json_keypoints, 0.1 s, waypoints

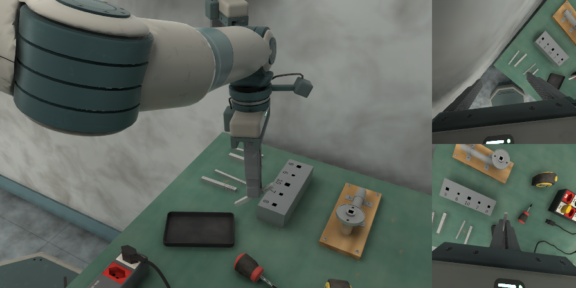R 635 -357 122, 3 -13 -99, -55 -83 10, 7. L 699 -44 219, 0 0 -100, 0 -100 0, 128. Camera 380 -867 618, 27 77 -57, 94 -34 0
{"right": {"points": [631.8, -341.2, 240.8, 642.5, -346.3, 120.7, 627.8, -368.4, 123.2]}, "left": {"points": [698.8, -44.1, 338.8, 698.5, -117.9, 218.7, 698.6, 30.1, 218.9]}}

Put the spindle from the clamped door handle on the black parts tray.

{"right": {"points": [609.0, -338.6, 208.5, 588.9, -327.5, 90.3, 579.4, -345.0, 92.0]}, "left": {"points": [698.8, -43.9, 338.5, 698.7, -117.8, 218.5, 698.7, 30.2, 218.6]}}
